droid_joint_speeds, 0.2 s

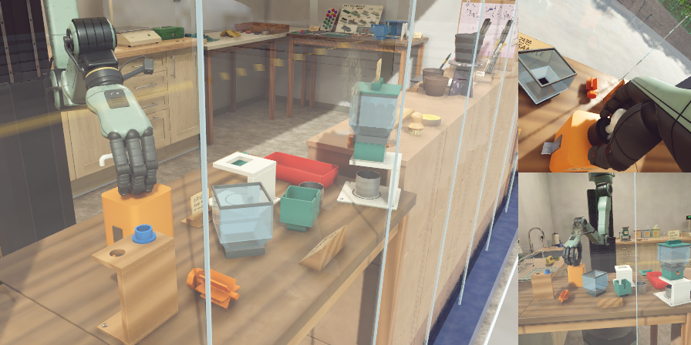R joints 39 5 118 2 -86 -3, 486 -298 148, 0 1 -100, 81 -59 0, 51, tips 19 21 149, 27 91 150, 5 92 150, -16 92 146. Torso joints 821. Camera 1003 -984 490, -35 86 -37, 92 38 1

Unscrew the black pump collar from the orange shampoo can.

[-0.46, 0.02, -0.02, -1.11, -0.18, 1.54, 0.55, 0.000, 0.000, 0.000, 0.000, 0.000, 0.000, 0.000, 0.000, 0.000, 0.000, 0.000, 0.000, 0.000]
